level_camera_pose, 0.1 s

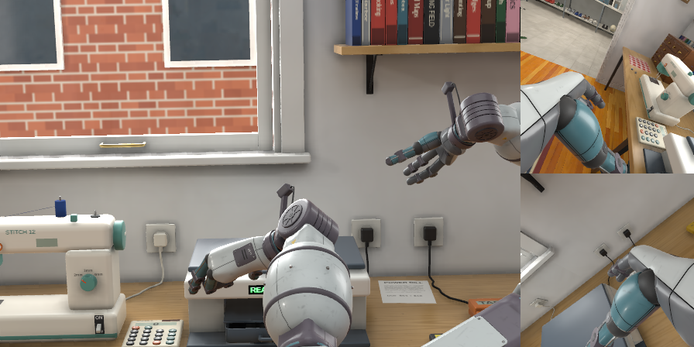R 326 340 2002, -85 47 24, 44 37 82, 119, tips 21 -14 152, 30 130 154, 6 130 155. L -80 492 1624, -19 62 76, 94 -12 33, 70, tips 21 4 153, 22 -120 155, 8 -54 92. Camera 734, 0 17 99, 100 2 0
R582585751415547524544537582119t500500500i500500500m500500500 L480623656481562576594488533070t500500500i500500500m500500500

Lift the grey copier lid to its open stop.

R581585751415547524544537582119 L484626669486562577596490525071t500501500
